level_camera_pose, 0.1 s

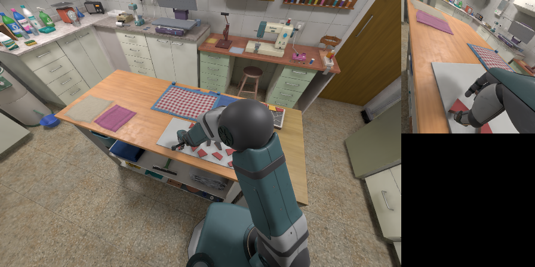R -116 693 444, -19 98 -3, -32 -3 95, 22, tips 15 21 125, 15 73 126, 7 43 74. Base. Head 19 53. Camera 733, 0 80 60, 100 0 0
R471673361481598497468497595022t500500500i500500500m500500500 B500500500 E500500

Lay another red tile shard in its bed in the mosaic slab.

Ri500499500m500501500
